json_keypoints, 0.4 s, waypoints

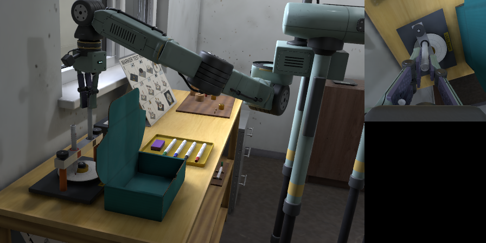R 719 292 220, -1 0 -100, -92 38 1, 12. Base. Camera 235 1220 521, 21 -93 -32, -97 -24 7
{"arm": {"points": [719.3, 292.5, 340.1, 733.3, 286.3, 220.0, 703.9, 298.4, 220.2]}, "base": [0.0, 0.0, 0.000]}

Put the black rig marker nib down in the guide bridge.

{"arm": {"points": [720.3, 292.9, 335.5, 728.9, 288.8, 215.5, 710.0, 296.6, 215.6]}, "base": [0.0, -0.1, 0.000]}
